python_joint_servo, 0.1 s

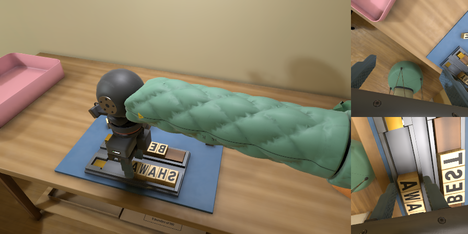R joints 34 46 -63 110 -130 87 -9, 619 -208 859, 0 0 -100, 91 -41 0, 47. L joints 72 38 -78 105 -104 94 -115, 754 115 1126, 0 0 -100, 0 -100 0, 110. Torso joints 896. Camera 271 -253 1305, 74 -12 -66, -15 -99 1
right.servo_j([0.601, 0.797, -1.102, 1.924, -2.265, 1.510, -0.161])
right.gripper.move(0.047)
left.servo_j([1.253, 0.671, -1.360, 1.835, -1.815, 1.641, -2.013])
left.gripper.move(0.110)
torso.move(0.896)

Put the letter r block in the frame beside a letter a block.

right.servo_j([0.613, 0.809, -1.079, 1.935, -2.240, 1.531, -0.129])
right.gripper.move(0.054)
